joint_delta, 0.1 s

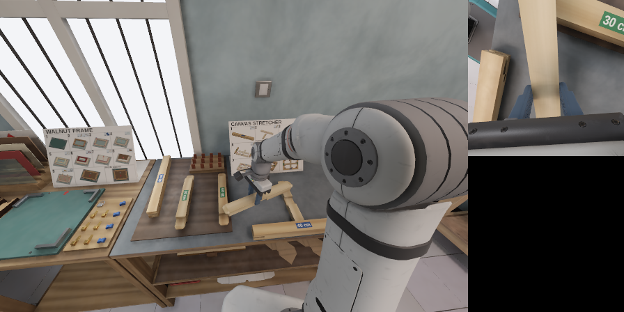R joints -21 10 121 6 51 -112, 434 160 93, -5 6 -100, 78 63 0, 39. Torso joints 412. Base. Camera 9 165 618, 79 15 -60, 18 -98 0

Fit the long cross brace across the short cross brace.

R576513483500509505491
